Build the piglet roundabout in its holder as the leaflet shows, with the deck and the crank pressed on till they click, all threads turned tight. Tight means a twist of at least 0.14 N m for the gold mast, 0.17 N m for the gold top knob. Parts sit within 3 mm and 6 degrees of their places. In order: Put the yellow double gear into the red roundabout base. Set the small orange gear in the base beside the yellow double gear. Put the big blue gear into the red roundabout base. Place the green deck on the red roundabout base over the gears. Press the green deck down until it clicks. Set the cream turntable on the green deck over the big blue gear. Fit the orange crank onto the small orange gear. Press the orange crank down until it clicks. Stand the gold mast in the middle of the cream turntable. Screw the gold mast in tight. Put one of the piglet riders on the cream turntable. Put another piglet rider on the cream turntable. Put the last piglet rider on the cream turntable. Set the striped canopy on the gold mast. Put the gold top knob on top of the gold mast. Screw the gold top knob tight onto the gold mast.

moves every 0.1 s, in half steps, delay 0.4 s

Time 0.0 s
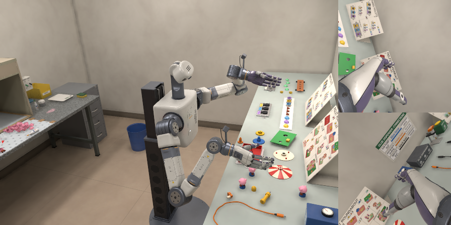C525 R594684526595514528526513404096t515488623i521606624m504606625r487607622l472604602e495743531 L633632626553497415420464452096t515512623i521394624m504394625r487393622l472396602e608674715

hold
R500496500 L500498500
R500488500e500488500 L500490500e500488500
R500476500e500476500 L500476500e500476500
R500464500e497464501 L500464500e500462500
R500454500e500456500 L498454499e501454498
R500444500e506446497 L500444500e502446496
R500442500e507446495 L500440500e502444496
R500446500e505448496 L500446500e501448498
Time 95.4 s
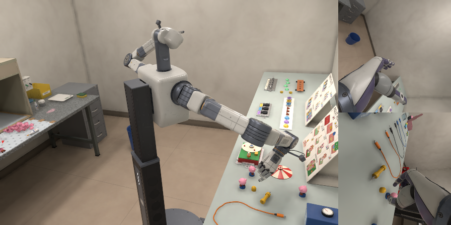C525 R598727536448584519461497408019t515523624i515571625m506543574r490540566l478539560e579645505 L509582743585497553549464420096t515512623i521394624m504394625r487393622l472396602e427620735

R518508491498424517500e526486532
R515508492495424518500
R514510494493424517500
R513512493493424517500
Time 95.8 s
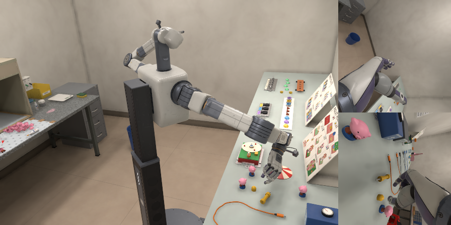C525 R601728533437577491511497401019t515523624i515571625m506543574r490540566l478539560e584644512 L509582743585497553549464420096t515512623i521394624m504394625r487393622l472396602e427620735

R513516493494430515500
R508522493496450512500
R502528496499472506500
R501524498
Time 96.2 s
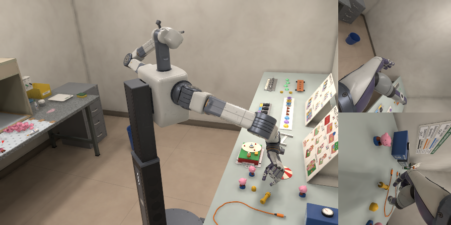C525 R604729531441568457557498418019t515523624i515571625m506543574r490540566l478539560e587643516 L509582743585497553549464420096t515512623i521394624m504394625r487393622l472396602e427620735

R500514500500496500500
R502506501
hold
R500502500500500500500
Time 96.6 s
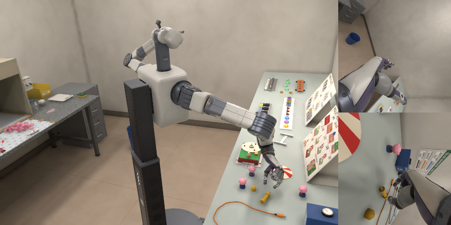C525 R605733529449564443575500433019t515523624i515571625m506543574r490540566l478539560e587644517 L509582743585497553549464420096t515512623i521394624m504394625r487393622l472396602e427620735

hold
hold
R490514488
R481528476
R474536468
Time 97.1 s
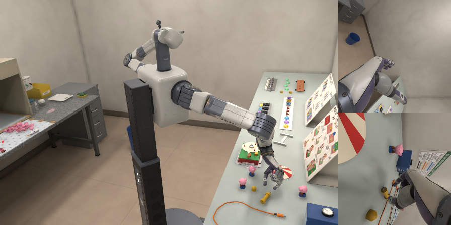C525 R606734529450564442575500434019t515523624i515571625m506543574r490540566l478539560e587645518 L509582743585497553549464420096t515512623i521394624m504394625r487393622l472396602e427620735

R476534472500498500500
R479530475
R483524477
R488514485
R495506493
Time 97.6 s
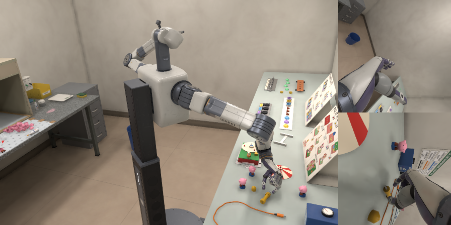C525 R603738526449564442575500434019t515523624i515571625m506543574r490540566l478539560e586647517 L509582743585497553549464420096t515512623i521394624m504394625r487393622l472396602e427620735

hold
Rt500504500i500496500
hold
Rt500504500i500496500
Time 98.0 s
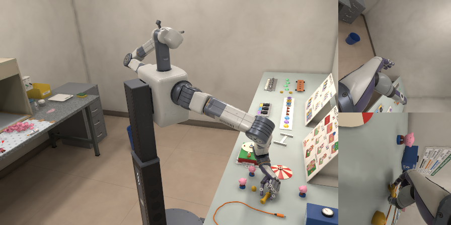C525 R599743521450564442576500435019t515523624i515571625m506543574r490540566l478539560e585648515 L509582743585497553549464420096t515512623i521394624m504394625r487393622l472396602e427620735

Rt500503500i500496500
Rt500503500i500496500
Rt500503500i500495500
Rt500503500i500495500
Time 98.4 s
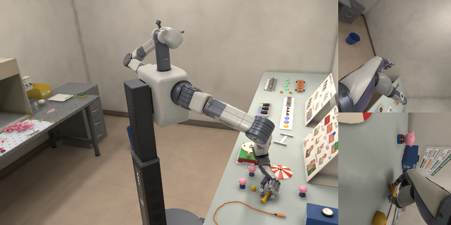C525 R599743521450564442576500435014t515526624i515568625m506543574r490540566l478539560e585648515 L509582743585497553549464420096t515512623i521394624m504394625r487393622l472396602e427620735

Rt500503500i500495500
Rt500503500i501495500
Rt500498500i501495500
Rt500503499i500496498
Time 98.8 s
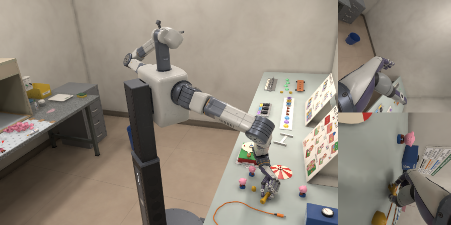C525 R599743521450564442576500435008t515530624i516563625m506543574r490540566l478539560e585648515 L509582743585497553549464420096t515512623i521394624m504394625r487393622l472396602e427620735

Rt501508498i501493497m500500498r500500497l500500498
Rt501513496i501491496m500500497l501500497
Rt501512497m500500497r500500497
Rm500500497r500500497l501501497
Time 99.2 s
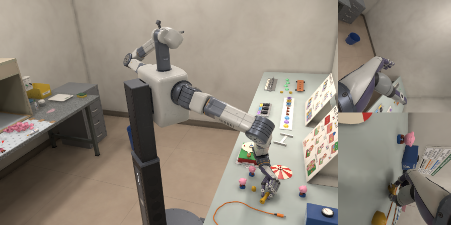C525 R599743521450564442576500435006t515530624i516558626m506543574r490540566l478539560e585648515 L509582743585497553549464420096t515512623i521394624m504394625r487393622l472396602e427620735

Rm500500497r500500497
Rm500500497r500500497l501500498
Rm500500497r500500497l500500498
R499490502
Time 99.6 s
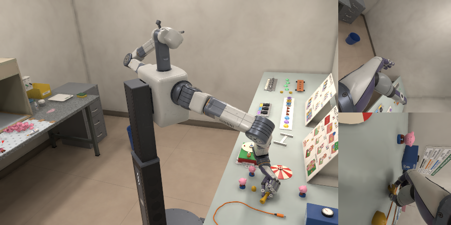C525 R599743521450564442576500435004t515532624i516558625m506544571r490540563l479539557e585648515 L509582743585497553549464420096t515512623i521394624m504394625r487393622l472396602e427620735

R500472504501502498500m500500497r500501497l500500498
R509458518507502495500
R519454542516504486500m500500497l500501498
R531458570525504477500
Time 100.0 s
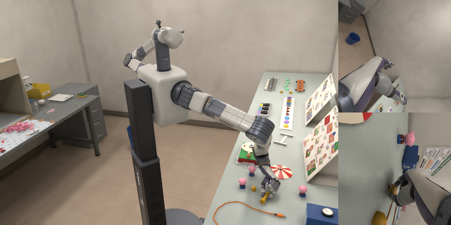C525 R599743521450564442576500435004t515532624i516558625m507544567r490540559l479540554e585648515 L509582743585497553549464420096t515512623i521394624m504394625r487393622l472396602e427620735

R539460593535506468500m500501498r499501499
R543462608539506464500
R540462613541508461500
R534464617541508461500r500502499l500501500
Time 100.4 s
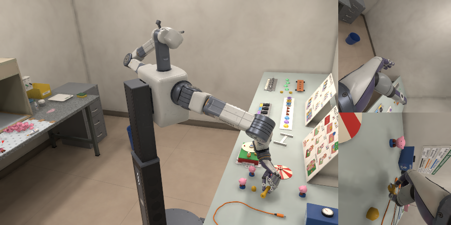C525 R602736526453571447575500434004t515532624i516558625m507544564r490541557l478540552e584645513 L509582743585497553549464420096t515512623i521394624m504394625r487393622l472396602e427620735

R525464619542508459500
R517464622542508459500
R508464622540508458500
R499466622540508458500
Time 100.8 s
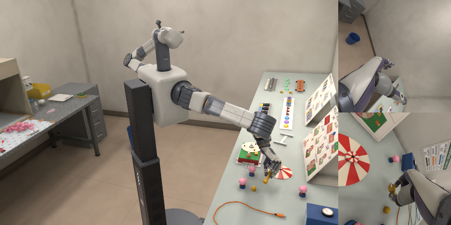C525 R610729547471590469572499430004t515532624i516558625m507545563r490542556l478541551e585641512 L509582743585497553549464420096t515512623i521394624m504394625r487393622l472396602e427620735

R492468622538506457500e522514545
R486470621538506457500
R476470623538506457500
R468470621538508457500e527524586
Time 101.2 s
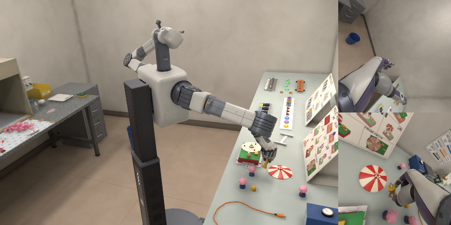C525 R614723571496600495568499427004t515532624i516558625m507545563r490543556l478542551e587642516 L509582743585497553549464420096t515512623i521394624m504394625r487393622l472396602e427620735

R462472620537508456500e534508608
R463476609532508460500e534492620
R467484593529506466500e525488619
R477496565520504474500e515492592
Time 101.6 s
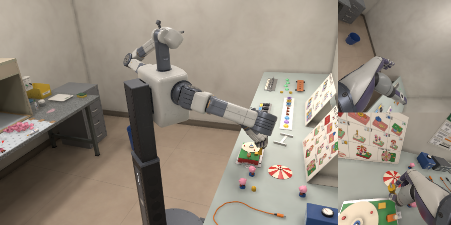C525 R612717595524595519565499424004t515532624i516558625m507545563r490543556l478542551e591646526 L509582743585497553549464420096t515512623i521394624m504394625r487393622l472396602e427620735

R487508538513502484500e506498562
R493516517e502500535
R497514505e502494522
R499508502e503488515
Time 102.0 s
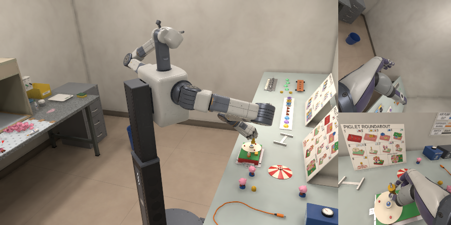C525 R606713615547581536561499421004t515532624i516558625m507545563r490543556l478542551e597646547 L509582743585497553549464420096t515512623i521394624m504394625r487393622l472396602e427620735

R499502502500500500500e504486513
Re504484513
hold
Re503484511
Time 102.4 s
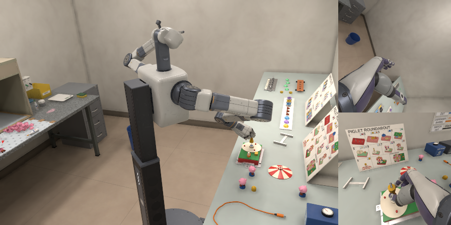C525 R605715619551577538560499420004t515532624i516558625m507545563r490543556l478542551e598646556 L509582743585497553549464420096t515512623i521394624m504394625r487393622l472396602e427620735

hold
hold
hold
hold
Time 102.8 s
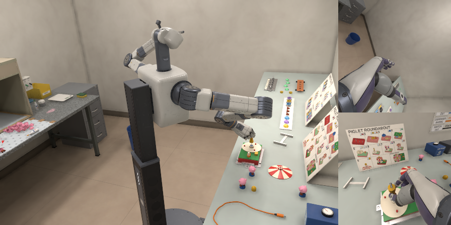C525 R605715619552577538560499420004t515532624i516558625m507545563r490543556l478542551e599643559 L509582743585497553549464420096t515512623i521394624m504394625r487393622l472396602e427620735

R503506499504500502500
R503512499506500501500
R504516497506500501500
R501516498504500502500
R500516500
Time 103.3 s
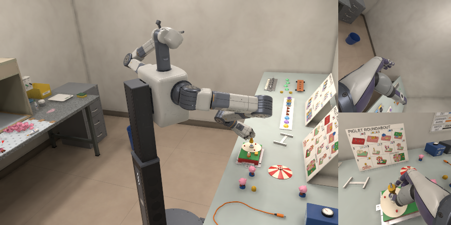C525 R605715619551577538560499420004t515532624i516558625m507545563r490543556l478542551e599642560 L509582743585497553549464420096t515512623i521394624m504394625r487393622l472396602e427620735

R500514500
R500510500
R500504500
hold
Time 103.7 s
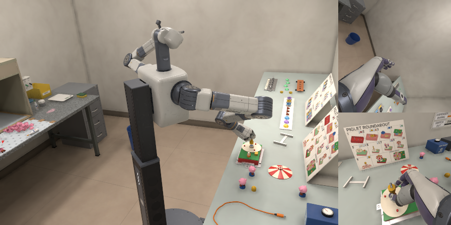C525 R606718619550576541560503420004t515532624i516558625m507545563r490543556l478542551e599643558 L509582743585497553549464420096t515512623i521394624m504394625r487393622l472396602e427620735

hold
Rt501505499i501495499
Rt500499500i500499500
Rt500498500i500502500
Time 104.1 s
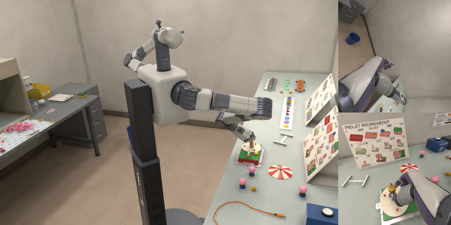C525 R606719619550576541560503420004t515532624i516558625m507545563r490543556l478542551e599644558 L509582743585497553549464420096t515512623i521394624m504394625r487393622l472396602e427620735

Rt500496500i500504500
Rt500490500i499512500m500500502r500499502l500499501
Rt500492500i499512500m500497504r500496503l500500503
Ri499508500m500500505r500499505l500499503
Rt500498500m500500506r500499503l501498506
Rm499500506r500501505
Rm499500505l500500503
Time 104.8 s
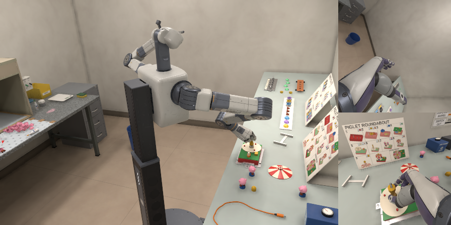C525 R606719619550576541560503420016t515525624i515567625m507545564r490542557l478541552e599644558 L509582743585497553549464420096t515512623i521394624m504394625r487393622l472396602e427620735

Rm500500502r500501503l500500502
Rm500500502r500500502l501500501
hold
Rr500499501l501500501
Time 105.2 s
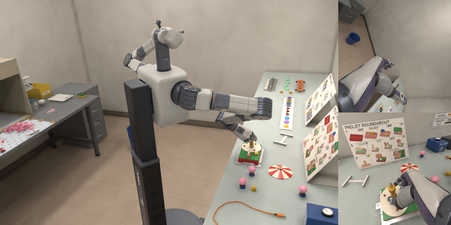C525 R606719619550576541560503420022t515521624i515572625m506543571r490541563l478539558e599644558 L509582743585497553549464420096t515512623i521394624m504394625r487393622l472396602e427620735

Rr500499501
R500498500
R494488495
R488474489
R481462485e506470497
R480458483e507460504
R481462485e507462504
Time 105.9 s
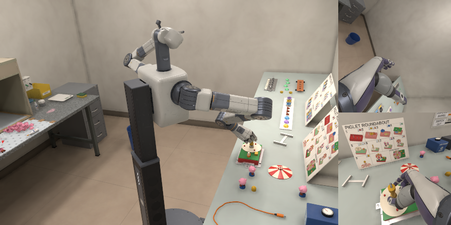C525 R606719619550576541560503420022t515521624i515573625m506543574r490540566l479539560e599644558 L509582743585497553549464420096t515512623i521394624m504394625r487393622l472396602e427620735

R486470488
R493484492
R497492496
hold
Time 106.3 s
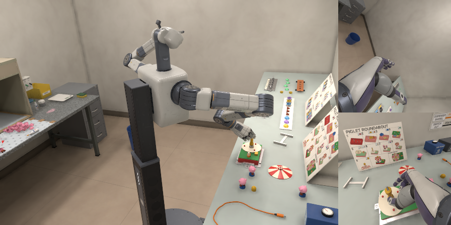C525 R602712616550576541560503420022t515521624i515573625m506543574r490540566l479539560e599639558 L509582743585497553549464420096t515512623i521394624m504394625r487393622l472396602e427620735

hold
hold
Rt500499500i500501500m500500501
Rt500492502i501510502m499501512
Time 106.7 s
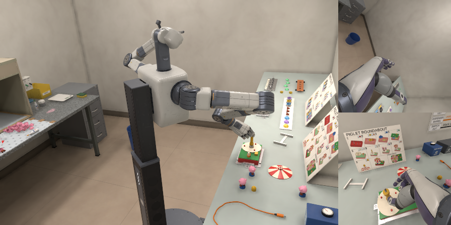C525 R601709615550576541560503420022t515521624i515573625m506543574r490540566l479539560e600636557 L509582743585497553549464420096t515512623i521394624m504394625r487393622l472396602e427620735

Rt500480502i503520502m499512533
Rt500473499i506526499m498542546
Rt500476497i505520497m500555537
Ri506512497m501547516
Rm502526502
hold
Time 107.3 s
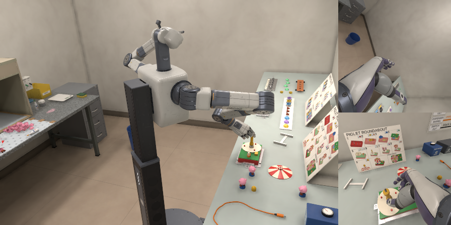C525 R601709615550576541560503420038t515512626i516584628m505544590r490540566l479539560e600636557 L509582743585497553549464420096t515512623i521394624m504394625r487393622l472396602e427620735

hold
hold
hold
hold
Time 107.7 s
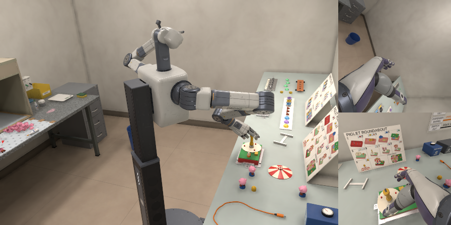C525 R601709615550576541560503420096t515488623i523605624m506602626r490540566l479539560e600636557 L509582743585497553549464420096t515512623i521394624m504394625r487393622l472396602e427620735

R502500501495488504500t500514501i500486501m500490500
R506498501489472508500t500516501i500485501m500488500
R512494504482452513500t500514500i500487500m500489499
R515490506478438516500t500511500i500489500m500488500
R514490507476430517500t500514500i500488500m500488500
R514490507472428515500t500514500i500488500m500488500e491448427
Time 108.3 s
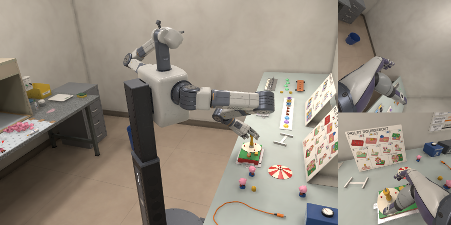C525 R601709615547578542563503423087t515496624i524596626m506600626r490540566l479539560e600636557 L509582743585497553549464420096t515512623i521394624m504394625r487393622l472396602e427620735

R513490509469428511500t500512500i500488500m500488500e486474423
R513490509467428507500t500509500i500495500m500488500e482502423
R513490509467428503500t500502500i500495500m500493500e483502433
R511492510468428501500t500502500i500496500m500495500e486500454
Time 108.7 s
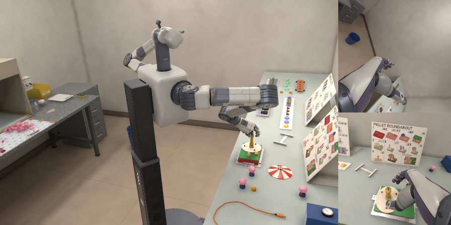C525 R602708616523587544588501453054t515513624i524581625m506585625r490540566l479539560e600625548 L509582743585497553549464420096t515512623i521394624m504394625r487393622l472396602e427620735

R511492513468428497500i500498500m500499500l500500499e491492470
R509492514468428492500t501507499i499497499m500497499r500500498l500500498e493496478
R508498511470430489500t500501500i500498500m500499500r500500501l500499500e497494489
R506502510474436489500t500505499i500497499m500497499r500500499l500500499e497502492
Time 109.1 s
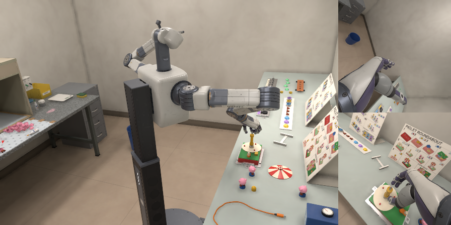C525 R604707617501596529600500497034t515522624i524572625m506572625r490540566l479539560e598622535 L509582743585497553549464420096t515512623i521394624m504394625r487393622l472396602e427620735

R505516507481450490500t500498500i500501500m500500501r500500501l500500501e500510500
R502532505488468494500
R501538503493484496500i500502501
R499534502
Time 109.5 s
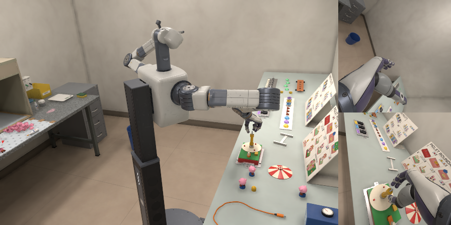C525 R605706619497600506589499546027t515526624i524568625m506569625r490540566l479539559e596621531 L509582743585497553549464420096t515512623i521394624m504394625r487393622l472396602e427620735

R500524500
R500512500
R500506500
hold
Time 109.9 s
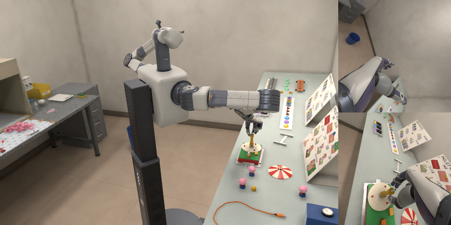C525 R606711620500600500581500559030t515525624i524569625m506570626r490540566l479539560e597623532 L509582743585497553549464420096t515512623i521394624m504394625r487393622l472396602e427620735

hold
R500500500
hold
hold
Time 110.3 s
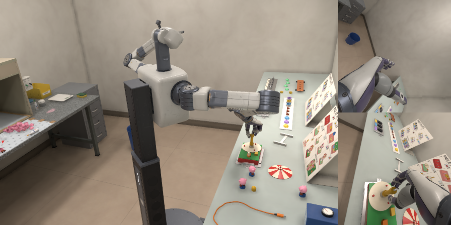C525 R606714620500600500581500559030t515525624i524569626m506570626r490540566l479539560e597625533 L509582743585497553549464420096t515512623i521394624m504394625r487393622l472396602e427620735

Rt500504501i500494500m500494500
R501498498
Rt500505500i500494499m500494499
R500498500500502500500t500503499i500498499m500498499
R500500500500506500500t501511496i499494498m500495497r500500498l500500498
R498500499500516500500t502518494i499491497m499491496r500500497l501500497
R500498500500536500500t503525491i498487496m499488495r500500497
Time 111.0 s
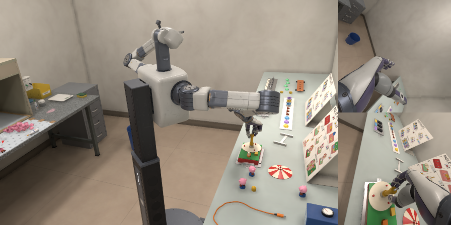C525 R606714620500600500581500559023t515527625i524565626m506565626r490540566l479539560e597625533 L509582743585497553549464420096t515512623i521394624m504394625r487393622l472396602e427620735

R499498502500560500500t503526490i498486495m499487494r500500497l501501497
R498498504500586500500i497486495m500486494r500500497e516528569
R498498504500606500500t502523491i498486496m500487495r500500497l500500498
R499498502500616500500t502521492i498488496m500489495r500500497l500500498
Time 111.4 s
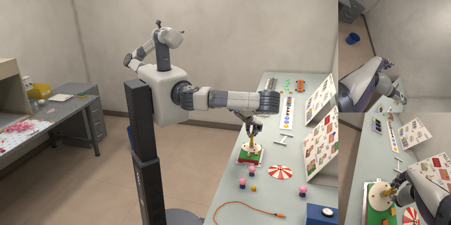C525 R606714619500600500585500553016t515532623i524563625m506563624r490540564l479539557e597626534 L509582743585497553549464420096t515512623i521394624m504394625r487393622l472396602e427620735

R499500502498618499500t502518494i498489497m500490497l500500498
R499500502498616499500t502514495i498492497m500492497r500501497l500501498
R499500502497618501500t502511497i498494498m500494498l500501498e499518588
R499500502499618502500t502508498i499495499m500495498e501476589
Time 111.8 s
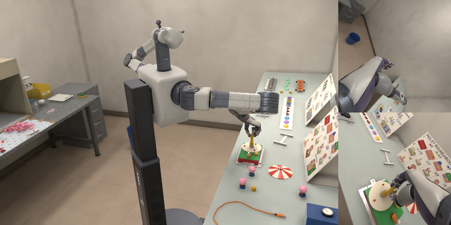C525 R606714620500600501600500510015t515533624i524562625m506563625r490540561l479540555e599631543 L509582743585497553549464420096t515512623i521394624m504394625r487393622l472396602e427620735

R501500503499618502500t501507498i499495499r499501499l500501499e500452590
R499500502500616500500e498452573
R502500501500616500500t501507498m499496498r500502499
R502500501500616500500e495510522
